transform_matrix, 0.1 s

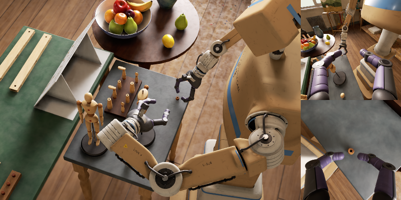R 277 -301 760, 46 34 -82, 60 -80 0, 28, tips 0 -23 130, 0 22 131. L 344 67 1194, -48 -80 -35, -85 53 -4, 43, tips 0 30 146, 0 -30 147. Base. Camera 292 918 2464, 6 -57 -82, -99 -14 3
right matrix: 0.656 0.596 0.463 0.277 0.487 -0.803 0.343 -0.301 0.576 0.000 -0.817 0.760; gripper: 0.028; thumb: 0.000 -0.023 0.130; index: 0.000 0.022 0.131
left matrix: -0.216 -0.849 -0.483 0.344 -0.283 0.528 -0.801 0.067 0.935 -0.036 -0.354 1.194; gripper: 0.043; thumb: 0.000 0.030 0.146; index: 0.000 -0.030 0.147
base: 0.000 0.000 0.000

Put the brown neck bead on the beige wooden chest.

right matrix: 0.654 0.598 0.463 0.285 0.490 -0.801 0.343 -0.296 0.576 0.003 -0.817 0.747; gripper: 0.022; thumb: 0.000 -0.019 0.130; index: 0.000 0.017 0.131
left matrix: -0.215 -0.849 -0.483 0.344 -0.281 0.528 -0.801 0.067 0.935 -0.036 -0.352 1.194; gripper: 0.044
